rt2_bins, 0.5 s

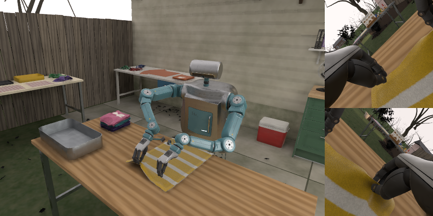R 675 -83 851, 27 1 -96, 96 7 27, 2, tips 16 41 122, 21 58 124, 4 58 124. L 678 87 852, 27 -2 -96, -96 6 -27, 0, tips 15 -42 124, 22 -51 126, 4 -50 125. Base. Camera 1403 690 1576, -72 -60 -34, -64 76 2

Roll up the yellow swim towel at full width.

0 128 128 128 128 128 128 255 128 128 128 128 128 128 128 128 128 131 127 128 129 139 127 249 127 135 128 129 121 129 128 122 128 128 128 128
